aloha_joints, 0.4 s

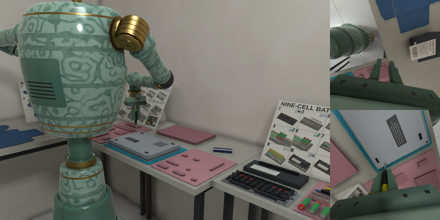R joints 55 6 -76 72 84 -105 42, 440 -3 117, 0 -1 -100, -80 60 -1, 14. L joints 42 90 -71 131 90 -79 18, 264 387 199, 1 0 -100, 76 64 1, 22. Torso joints 466. Base. Camera -842 -786 506, 88 42 -22, 43 -90 1
[0.733, 1.566, -1.240, 2.283, 1.569, -1.374, 0.319, 0.20, 0.955, 0.100, -1.325, 1.253, 1.474, -1.833, 0.737, 0.12, 0.466, 0.000, 0.000, 0.000]

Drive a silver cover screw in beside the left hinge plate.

[0.732, 1.565, -1.240, 2.283, 1.569, -1.374, 0.319, 0.20, 0.927, 0.091, -1.281, 1.250, 1.448, -1.857, 1.706, 0.00, 0.466, 0.000, 0.000, 0.000]
